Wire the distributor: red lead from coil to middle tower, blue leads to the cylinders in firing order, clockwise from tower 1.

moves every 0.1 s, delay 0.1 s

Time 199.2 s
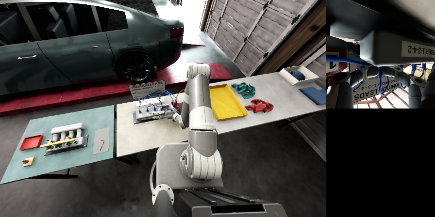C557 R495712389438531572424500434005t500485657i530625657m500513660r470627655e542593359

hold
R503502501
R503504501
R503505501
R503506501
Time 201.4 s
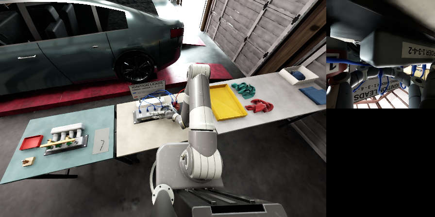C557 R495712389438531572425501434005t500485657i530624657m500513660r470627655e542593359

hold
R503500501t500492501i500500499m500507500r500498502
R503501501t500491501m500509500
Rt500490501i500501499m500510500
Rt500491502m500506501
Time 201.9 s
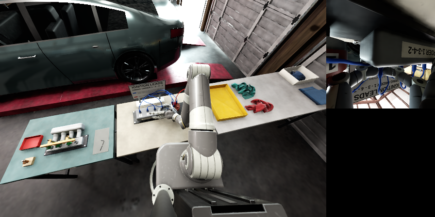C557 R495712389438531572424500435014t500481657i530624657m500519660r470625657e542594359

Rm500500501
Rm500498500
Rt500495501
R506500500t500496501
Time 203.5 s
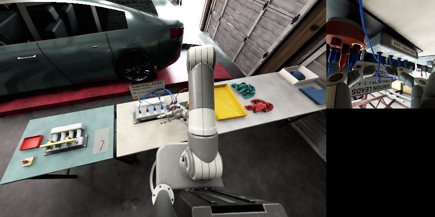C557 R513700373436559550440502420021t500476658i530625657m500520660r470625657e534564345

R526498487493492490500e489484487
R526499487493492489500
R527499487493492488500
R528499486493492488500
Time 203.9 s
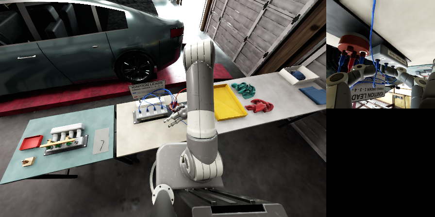C557 R524700367441572536450503413019t500478658i530625657m500520660r470625657e529557340

R529499485493492488500
R531500485492492487500
R533500483491493485500
R536502480491494483500e476497493
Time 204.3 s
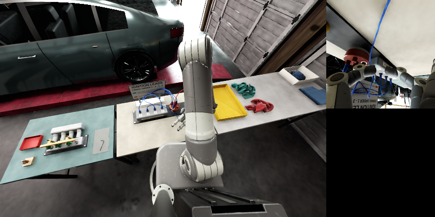C557 R538700360453586521461502408019t500478658i530625657m500520660r470625657e524554336

R540505475490497480500e469501494
R543508472489499476500
R543509470489501474500
R542510470489503474500
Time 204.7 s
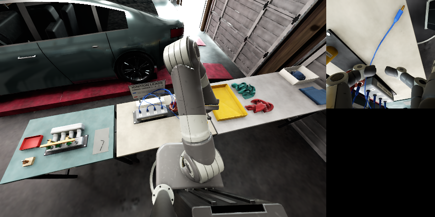C557 R557703348483598506464500407019t500478658i530625657m500520660r470625657e510556335

R539513471489505476500
R535517473489506478500e461536510
R528521476489508482500
R521524479489509485500
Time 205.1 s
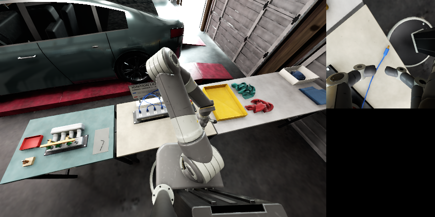C557 R572710336513599491455497410019t500478658i530625657m500520660r470625657e496570339

R515522483491508489500
R510517488493506492500
R505509494496503495500
hold
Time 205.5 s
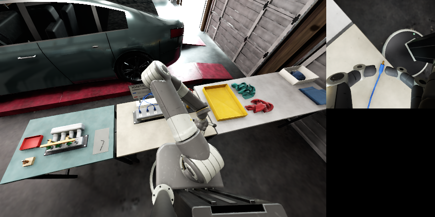C557 R577718331523595479447494415019t500478658i530625657m500520660r470625657e490583343

R500500499
hold
R500501500500501500500t500497500m500503500
R497506500500504500500
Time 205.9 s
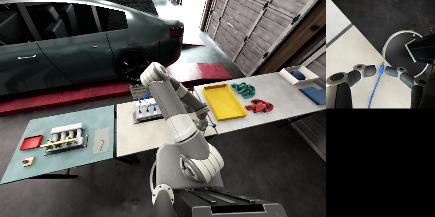C557 R577718330524595479447494416019t500478658i530625657m500520660r470625657e490583343

R494512500499508500500m500503500
R492517500499512500500
R491520500499513499500
R493518500499510499500
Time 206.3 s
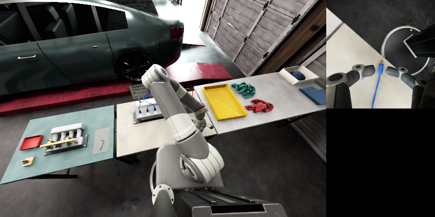C557 R574725330521594474434494425025t500475658i530625657m500523660r470625657e490589345

R496514500499506500500
R499511500
R500509500
R500508500
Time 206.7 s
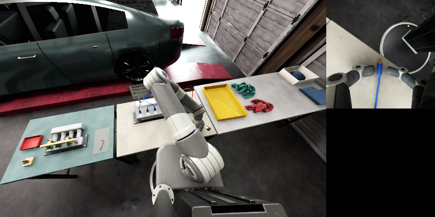C557 R573730330519594472430493429025t500475658i530625657m500523660r470625657e491593347

R500506500
R500504500
R499504500500500500500t500498501
hold
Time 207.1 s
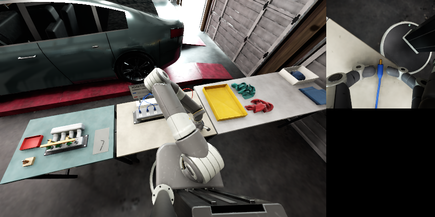C557 R573731331520594473429494429023t500476656i530625657m500523660r470625657e492594348

Rt500497502
Rt500502502m500496500
Rt500503502m500495500
hold
Rt500503502m500495500
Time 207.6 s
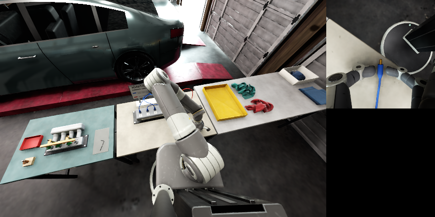C557 R573731331520594473429495430018t500478656i530625657m500519660r470625657e492594348

Rm500495501
Rt500502502
Rt500502501m500495500
Rt500503501m500495500
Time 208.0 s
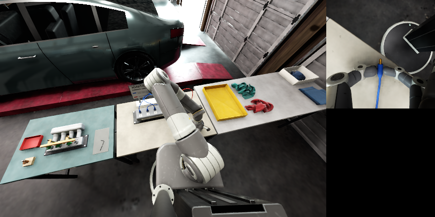C557 R573731331520594473429495429011t500480657i530625657m500514660r470625657e492594348

Rt500503501m500499500
Rt500503499i500497503m500492496r500498502
Rt500508496i500493506m500484490r500494505
Rt500512493i500493506m500477485r500493506
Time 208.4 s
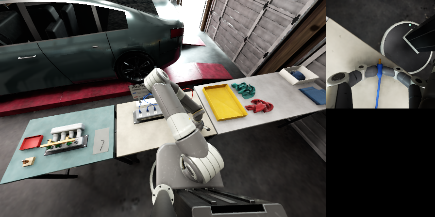C557 R573731331520594473429494429007t500482656i530624658m500512660r470624658e492594348

Ri500492506m500479486r500493506
Rt500514493i500492506m500478486r500492506
Ri500492506
Ri500492505r500492506
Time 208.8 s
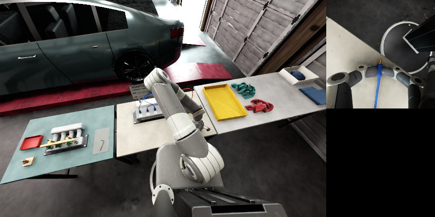C557 R573731331519594472430494429006t500482656i530614666m500511659r470619662e492594348

Ri500492505r500492506
Ri500509493r500507494
Ri500513490r500512489
Ri500513490r500512489
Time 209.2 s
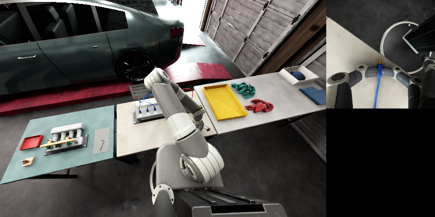C557 R573731331519594472430494429006t500482656i530612667m500511659r470620661e492594348

Ri500511491r500509492
Ri500506495r500501500
Ri500505496r500497503
Rr500496504
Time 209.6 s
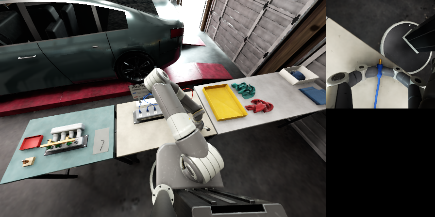C557 R573731331520594473429494429006t500482656i530625656m500511659r470629653e492594348

hold
hold
hold
R500497499e496501498
R500491500
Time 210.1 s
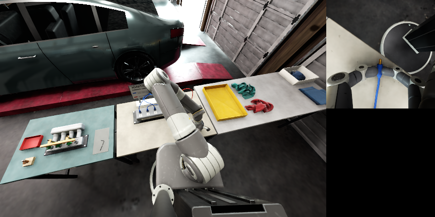C557 R572731330520594473430494429006t500482656i530627655m500511659r470626656e491594347

R501483503501499502500
R501477508503499505500
R503472517506499511500
R503470526509499515500
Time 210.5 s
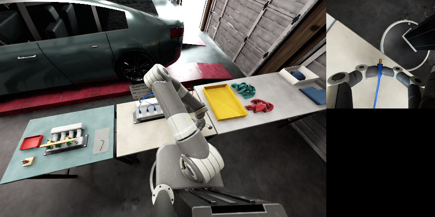C557 R573721335512597477431492428005t500483656i530627655m500511660r470626656e497583346

R504469532511498519500
R502468536513498521500
R496470537515499521500
R489473536515499521500e549472492
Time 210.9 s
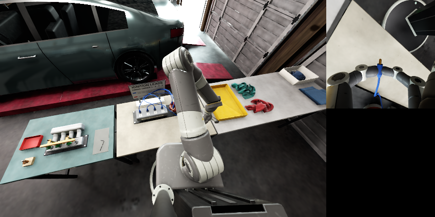C557 R572708350484599496436486424005t500483656i530627655m500511660r470626656e519565344

R480477535516499521500e544479492
R474480536516499521500e540485493
R471481536516499521500e538490495
R469482535517500521500e537496497
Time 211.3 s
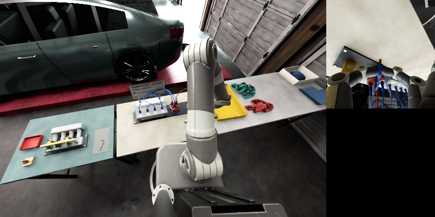C557 R561698366455588517442486420005t500483656i530627655m500511660r470626656e535558341

R468486532517500521500
R468490529518500521500
R468495525518500521500
R468499522518500520500
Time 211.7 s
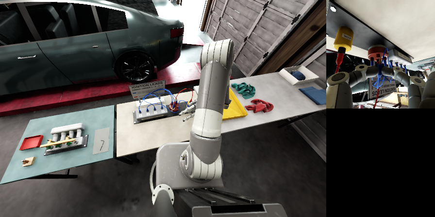C557 R547693379432564536446490416005t500483656i530626655m500511660r470626656e550561342

R468501520518500519500
R469502518518501518500
R475502515515501515500
R481501511512501511500
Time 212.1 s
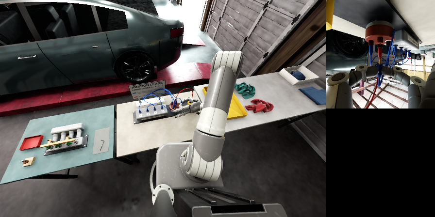C557 R534692387420535549447498415005t500483656i530626655m500511660r470626656e564573347

R488501506507501507500
hold
hold
hold
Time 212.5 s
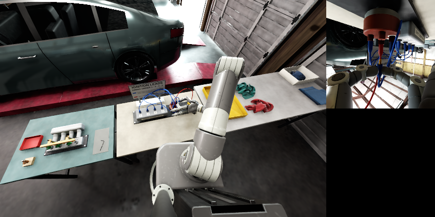C557 R532692389418526551447500415005t500483656i530626655m500511660r470626656e568577348

hold
hold
R499501500
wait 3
R500506500
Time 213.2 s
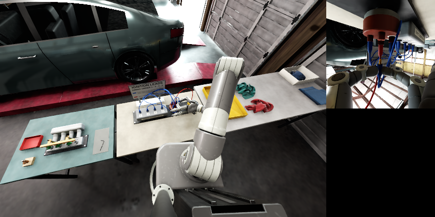C557 R531693389418527551447500415005t500483656i530626655m500511660r470626656e567578348

R500513500501499500500
R500519500502499500500
R500521500502500499500
R499517499
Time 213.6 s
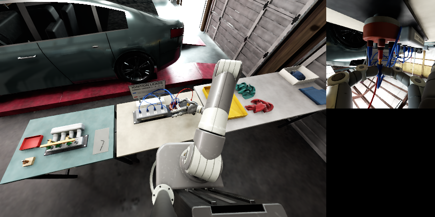C557 R531699389418526551447501415005t500483656i530626655m500511660r470626656e569585350

R499512499501500500500
R500508500e498509504
R500505500e497506503
R499503500
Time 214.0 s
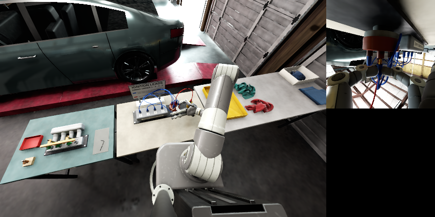C557 R531704389418525551447502415005t500483656i530626655m500511660r470626656e569590352

R500503500
hold
hold
hold
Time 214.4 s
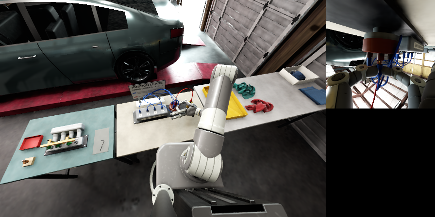C557 R531704389418525551447503415005t500483656i530626655m500511660r470626656e569590352

R500504500
R500507500
R500508500
R500508500
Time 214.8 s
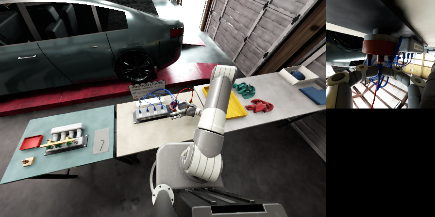C557 R531706389418525551448503415005t500483656i530626655m500511659r470626656e570591353

R499510500
R499512501
R500512500
hold
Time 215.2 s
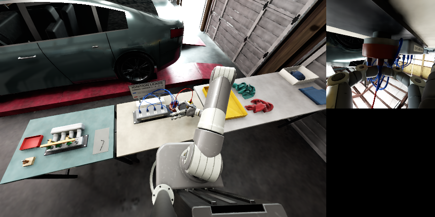C557 R531707390418525551448503415005t500483656i530626655m500511659r470626656e570593354

R502508499
R503508498
hold
R502508499
R501508499
R500508500
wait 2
R500505500
